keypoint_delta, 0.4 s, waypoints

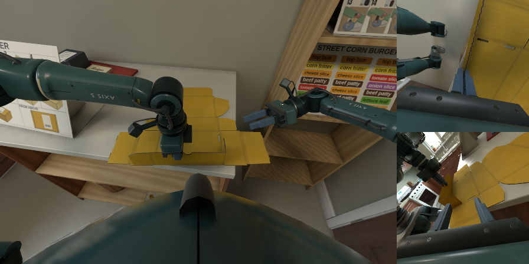R 173 392 372, -94 31 -15, -1 42 91, 53. L -61 409 255, 0 100 -1, 0 1 100, 3. Base. Head 0 50. Camera 472, 0 77 64, 100 0 0

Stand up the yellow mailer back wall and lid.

R510505544490440493501522501 L493497501509500494509500503 B500500500 E500500
